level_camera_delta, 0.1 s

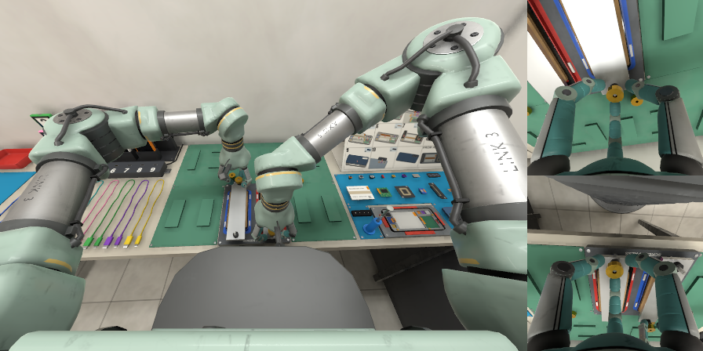R 24 467 210, -1 100 0, -91 -1 42, 35, tips 0 -26 147, 22 12 147, -22 12 147. L -87 466 396, 0 100 0, -96 0 -29, 34, tips 0 25 146, 22 -12 147, -21 -12 146. Base. Head 0 48. Camera 518, 0 75 67, 100 0 0

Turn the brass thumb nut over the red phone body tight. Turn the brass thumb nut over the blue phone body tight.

R500500500500494500501t500501500i500500500m500500500 L500500500500460500499i500500500m500500500 B500500500
